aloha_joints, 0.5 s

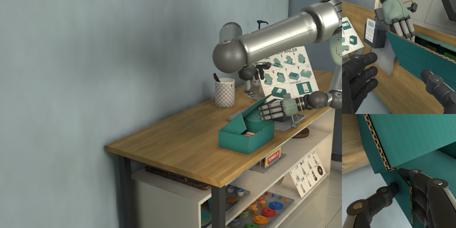R joints 36 40 -117 108 65 -23 -34, 452 -55 860, 85 45 -27, -37 88 31, 0, tips 0 -8 144, 23 7 147, 0 7 146, -23 7 147. L joints 62 54 -69 124 -59 0 75, 438 55 1015, 5 -65 -76, -19 74 -65, 66, tips 0 43 145, 23 -41 147, 0 -41 147, -23 -41 147. Torso joints 807. Base. Camera -378 1564 1473, 61 -73 -32, -78 -63 -4
[1.080, 0.944, -1.200, 2.161, -1.029, 0.001, 1.300, 0.52, 0.000, 0.043, 0.145, 0.023, -0.041, 0.147, 0.000, -0.041, 0.147, -0.023, -0.041, 0.147, 0.636, 0.704, -2.039, 1.891, 1.138, -0.409, -0.601, 0.00, 0.000, -0.008, 0.144, 0.023, 0.007, 0.147, 0.000, 0.007, 0.146, -0.023, 0.007, 0.147, 0.807, 0.000, 0.000, 0.000]

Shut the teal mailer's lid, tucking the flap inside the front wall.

[1.038, 0.885, -1.222, 2.145, -1.020, -0.012, 1.346, 0.53, 0.000, 0.043, 0.145, 0.023, -0.041, 0.147, 0.000, -0.041, 0.147, -0.023, -0.041, 0.147, 0.640, 0.706, -2.042, 1.887, 1.126, -0.406, -0.593, 0.00, 0.000, 0.005, 0.139, 0.023, -0.009, 0.138, 0.000, -0.003, 0.141, -0.023, -0.014, 0.135, 0.807, 0.000, 0.000, 0.000]
